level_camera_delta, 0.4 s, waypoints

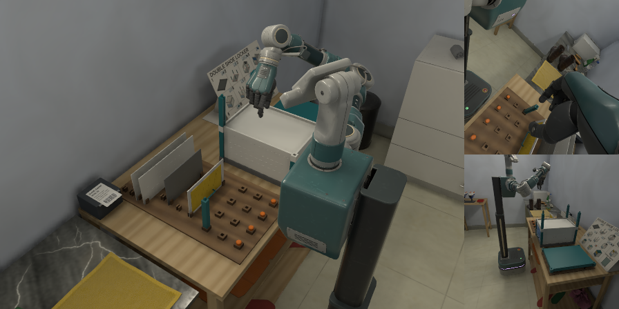R 101 762 1132, 0 100 0, -43 -1 -90, 23, tips 15 20 124, 15 73 126, 7 43 74, -10 40 66, -22 39 59. Base. Camera 2010, 0 64 77, 100 0 0

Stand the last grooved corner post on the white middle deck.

R500500500500500500501t499499500i500500500m499500500r500500500l500500500 B500588523
